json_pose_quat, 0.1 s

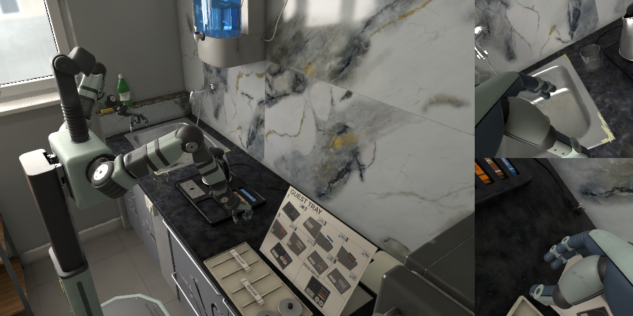R 518 -329 928, -4 0 -100, 100 -6 -4, 33, tips 12 17 105, 20 62 105, 6 62 106, -8 34 55. L 435 427 1095, 4 -36 -93, -99 -10 -1, 80, tips 12 7 104, 20 -86 105, 5 -86 105, -9 -34 55. Base. Camera -200 -1294 1928, 51 70 -50, 80 -60 -3
{"right": {"position": [0.518, -0.329, 0.928], "rotation": [0.014, -0.729, -0.684, 0.012], "gripper": 0.033, "thumb": [0.012, 0.017, 0.105], "index": [0.020, 0.062, 0.105], "middle": [0.006, 0.062, 0.106], "ring": [-0.008, 0.034, 0.055]}, "left": {"position": [0.435, 0.427, 1.095], "rotation": [0.123, 0.729, -0.659, 0.141], "gripper": 0.080, "thumb": [0.012, 0.007, 0.104], "index": [0.020, -0.086, 0.105], "middle": [0.005, -0.086, 0.105], "ring": [-0.009, -0.034, 0.055]}, "base": [0.000, 0.000, 0.000]}

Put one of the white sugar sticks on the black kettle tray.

{"right": {"position": [0.495, -0.373, 0.919], "rotation": [0.008, -0.732, -0.681, 0.012], "ring": [-0.009, 0.034, 0.056]}, "left": {"thumb": [0.013, 0.008, 0.105], "index": [0.020, -0.085, 0.105], "ring": [-0.009, -0.033, 0.055]}}
